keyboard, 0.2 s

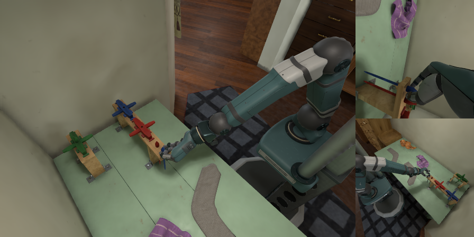R -52 667 377, -73 58 38, -46 0 -89, 6, tips 15 30 125, 16 59 126, 6 43 74. Base. Camera 854, 0 78 62, 100 0 0

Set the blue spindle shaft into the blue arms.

> x6 thumb 0 0 -1 index -1 -1 -1
